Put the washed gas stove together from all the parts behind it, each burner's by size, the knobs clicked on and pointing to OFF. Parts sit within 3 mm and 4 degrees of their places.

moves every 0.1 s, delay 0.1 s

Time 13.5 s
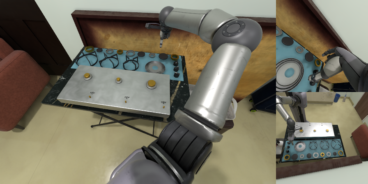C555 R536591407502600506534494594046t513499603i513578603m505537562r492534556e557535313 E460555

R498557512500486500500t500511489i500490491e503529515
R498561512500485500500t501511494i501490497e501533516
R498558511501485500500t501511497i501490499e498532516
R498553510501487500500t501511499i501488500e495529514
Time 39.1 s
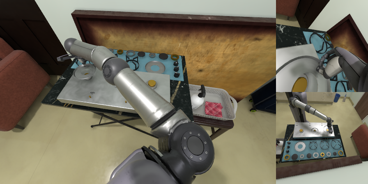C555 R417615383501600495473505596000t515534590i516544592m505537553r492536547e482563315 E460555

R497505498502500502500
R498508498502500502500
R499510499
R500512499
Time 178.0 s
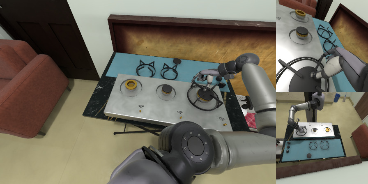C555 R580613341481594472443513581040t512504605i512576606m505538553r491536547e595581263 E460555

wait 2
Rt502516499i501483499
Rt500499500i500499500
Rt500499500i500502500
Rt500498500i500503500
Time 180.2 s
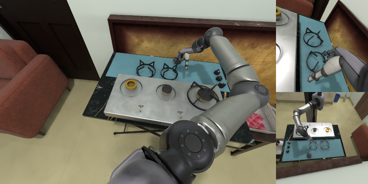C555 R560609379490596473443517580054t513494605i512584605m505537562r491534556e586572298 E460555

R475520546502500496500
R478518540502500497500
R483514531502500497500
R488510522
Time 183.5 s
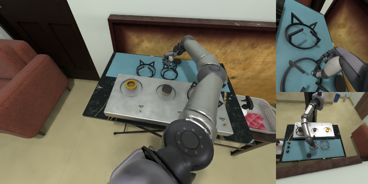C555 R549629400496597476443518581030t513509604i513566606m505537562r491534555e566573319 E460555

Rt501516498i502486497m500500497r500500498
Rt501525495i502478494
Rt501524495i502478494m500500497r500500497
Rt501525495i502476494m500500497
R499498499r500500498
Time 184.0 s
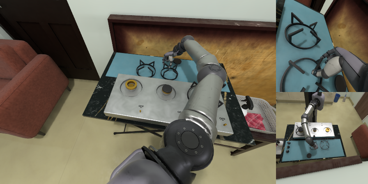C555 R549629400496597476443518581026t513511604i512564605m505537560r491534553e566573319 E460555

R500494499t502525495m500500497r500500498
R500489499r500500498
R499481499
R499475498500500500500m500500498r500500498
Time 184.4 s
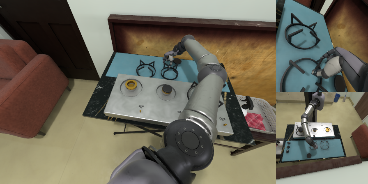C555 R549628400496597476444517581026t513511605i511564605m505537556r491534551e566573319 E460555

R498468496
R497463492
R495458485i504476493m500501498r500501498
R493456478
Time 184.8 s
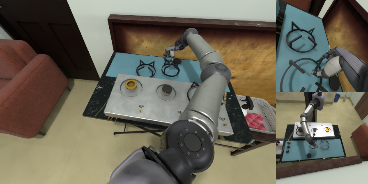C555 R549618399496597477444517581026t513511605i511564605m505537554r491534549e568571317 E460555

R490457468
R487461459
R484468452t501525495r500501499
R483475447
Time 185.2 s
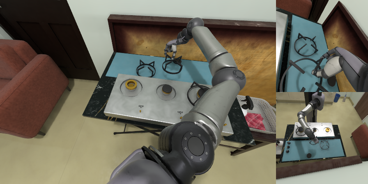C555 R545603389496597477444517581027t513511605i512564605m505538553r491535547e577570310 E460555

R482483444e525507467
R482490443
R481497443
R481503445
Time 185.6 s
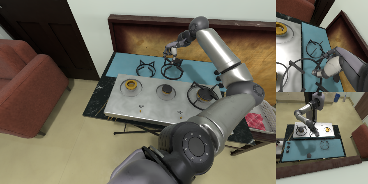C555 R539596369496597478444517581027t512511605i512563605m505538553r491536547e586573298 E460555

R483508451
R486512459
R490515472
R494514484
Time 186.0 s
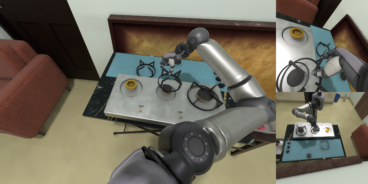C555 R534598352496597477444517581027t512511605i512563605m505538553r491536547e591576287 E460555

R497510493
hold
hold
hold
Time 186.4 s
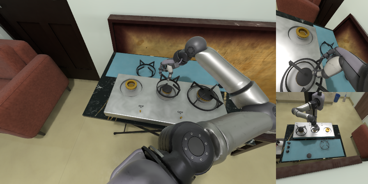C555 R533603347496597477444517581027t512511605i512563605m505538553r491536547e592577283 E460555

hold
hold
R498499500
hold
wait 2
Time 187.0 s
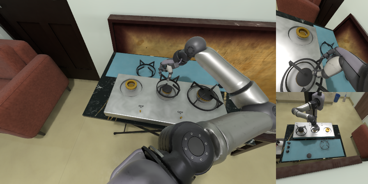C555 R532603348496597477444517581027t512511605i512563605m505538553r491536547e592577284 E460555

R498502501499500500500
R498505501498499500500
R498510501
R499513500499500500500
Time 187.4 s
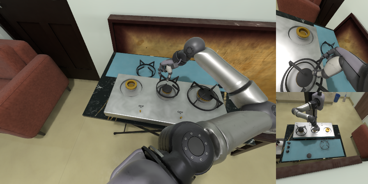C555 R532604348496597475443518580027t512511605i512563605m505538553r491536547e592577284 E460555

R499515500
R499515499
R499513500
R499511500
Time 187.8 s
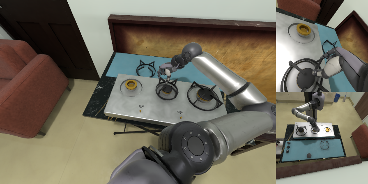C555 R532610348496597475443518580027t512511605i512563605m505538553r491536547e592577283 E460555

R499508500
R499506499
R499503499
Rt503525494i504477494
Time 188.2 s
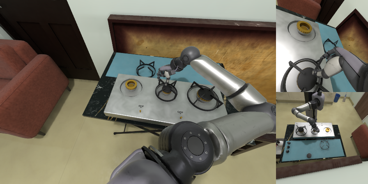C555 R532613348496597475443518580027t512511605i512563605m505538553r491536547e593577282 E460555

hold
hold
Rt501513499i500488498
R499499500t500499500i499500500
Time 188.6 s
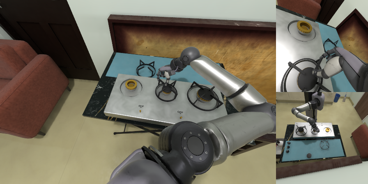C555 R532613348496597475443518580027t512511604i514564605m505538553r491536547e593577282 E460555

Rt500498500i499501500
Rt500498500i499503500
R499498500t500497500i499503500
R499497500t501493500i500508500m500499502r500499502
R499492500t500487500i500515500m500499506r500498505
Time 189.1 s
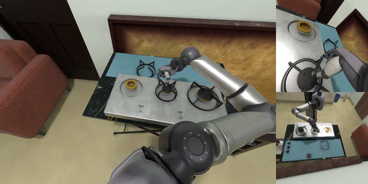C555 R532613348496597475443518580032t512508605i512567606m505538553r491536547e593577283 E460555

R499484500i500515500m500498506r500498506
R500472501t500493500m500499506r500499505
R502464504500502501500m500500504r500500504
R509471515501508503500m500501503r500500503
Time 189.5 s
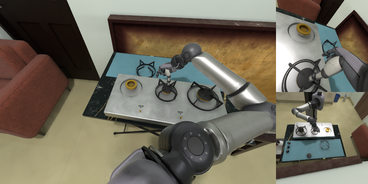C555 R532608348496597475443518580051t512495605i512583606m505536559r491534552e592577284 E460555

R517485527502515504500
R523499535503520505500m500500501
R524506538504521505500
R524510538504521505500
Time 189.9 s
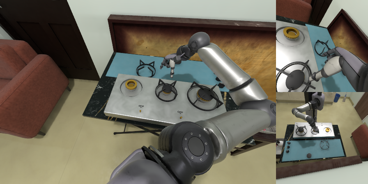C555 R537601357488597478455514588052t512495605i512584605m505537562r491534555e592577286 E460555

R524512538504521505500
R524513538504521506500
R524514538504521506500
R524515538504521505500
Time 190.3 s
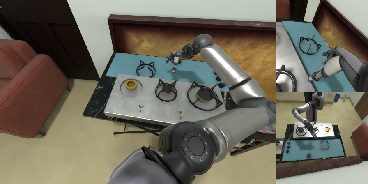C555 R546605371476596487479508598052t512495605i512584605m505536562r491534555e591577287 E460555

R524516538504521505500
R524516537504521505500
R523516537504521505500
R523517537504521505500
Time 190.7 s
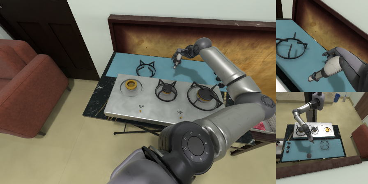C555 R554611385467594499505503600052t512495605i512584605m505536562r491534555e590576291 E460555

R523517538504521505500
R523517538504521505500
R523517538504521506500
R523518537504522506500
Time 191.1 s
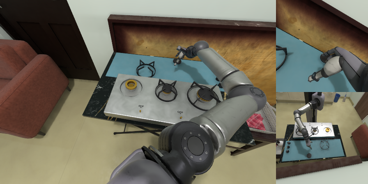C555 R563617399462592512531500595052t512495605i512584606m505536562r491534555e586575298 E460555

R523519537504522506500
R521519536503521505500
R520517534503519504500
R516513528503515503500
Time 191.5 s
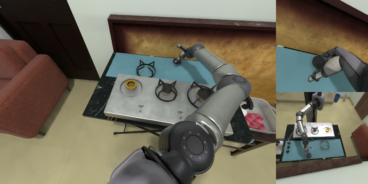C555 R571624413460588526555500584052t512495605i512584606m505536562r491534555e579574308 E460555

R512510520503512503500
R506506511
hold
hold
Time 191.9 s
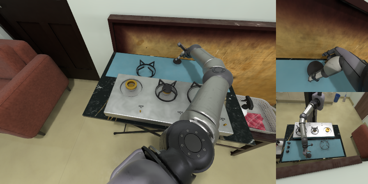C555 R577629422461586535567500574052t512495605i512584606m505536562r491534555e570574316 E460555

hold
hold
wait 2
R499498498
hold
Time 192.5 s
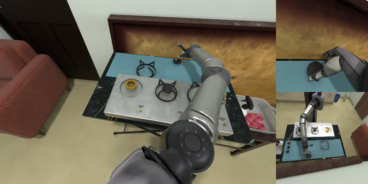C555 R577629423462586535568500574052t512495605i512584606m505536562r491534555e569574317 E460555

R499498498
hold
hold
R499506498500501499500
R500512498500502499500
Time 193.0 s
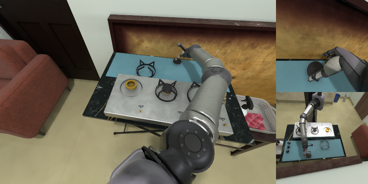C555 R576629422462585535568500574052t512495605i512584606m505536562r491534555e569574316 E460555

R499517499
R499517499500502500500
R499516499
R500513498
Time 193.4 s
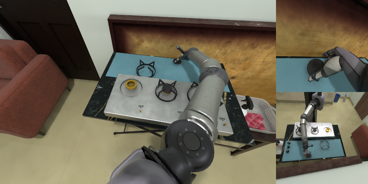C555 R576634422463586536569500572052t512495605i512584606m505536562r491534555e568575318 E460555

R499510498
R499507499
R499504499
hold
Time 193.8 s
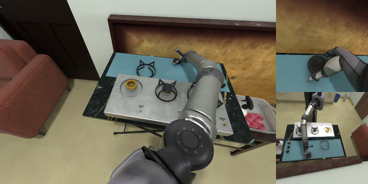C555 R577639422463586536570500572052t512495605i512584606m505536562r491534555e566576319 E460555

hold
hold
R499498499500498500500t501504500i501497500
hold
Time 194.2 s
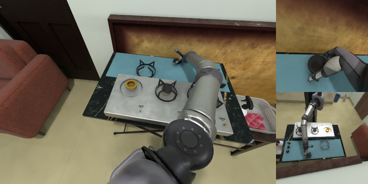C555 R577639422463586536569500572052t512495605i512583606m505536562r491534555e565577319 E460555

R499498499500498499500i500497500
Rt500503500i500497500
Rt500503500i500496500
Rt499504500
